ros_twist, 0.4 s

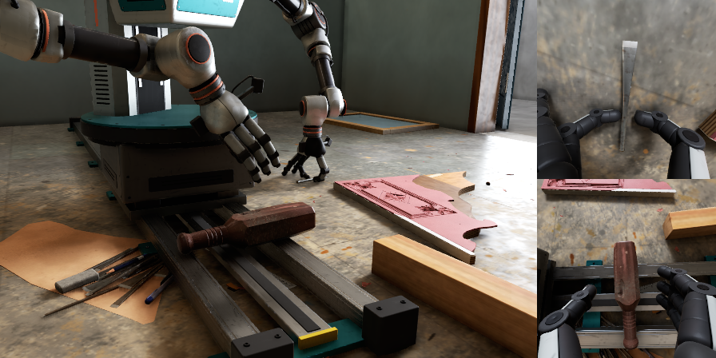R 335 -220 203, 32 42 -85, 80 -61 0, 87, tips 0 -53 145, 23 51 147, 0 51 147, -23 51 147. L 233 417 0, 1 0 -100, 92 -40 1, 16, tips 0 19 129, 23 -102 129, 0 -15 130, -23 -102 129. Base. Camera 741 -1034 407, -40 88 -25, 91 41 1

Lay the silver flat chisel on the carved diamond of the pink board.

right_twist: {linear: {x: 0.000, y: 0.000, z: 0.000}, angular: {x: 0.00, y: 0.00, z: 0.00}}
right_gripper: {position: 0.087}
right_thumb: {thumb_x: 0.000, thumb_y: 0.000, thumb_z: 0.000}
right_index: {index_x: 0.000, index_y: 0.000, index_z: 0.000}
right_middle: {middle_x: 0.000, middle_y: 0.000, middle_z: 0.000}
right_ring: {ring_x: 0.000, ring_y: 0.000, ring_z: 0.000}
left_twist: {linear: {x: 0.000, y: 0.000, z: 0.000}, angular: {x: 0.00, y: 0.00, z: 0.00}}
left_gripper: {position: 0.004}
left_thumb: {thumb_x: 0.000, thumb_y: -0.006, thumb_z: 0.000}
left_index: {index_x: 0.000, index_y: 0.000, index_z: 0.000}
left_middle: {middle_x: 0.000, middle_y: 0.014, middle_z: 0.000}
left_ring: {ring_x: 0.000, ring_y: 0.000, ring_z: 0.000}
cmd_vel: {linear: {x: 0.000, y: 0.000}, angular: {z: 0.000}}
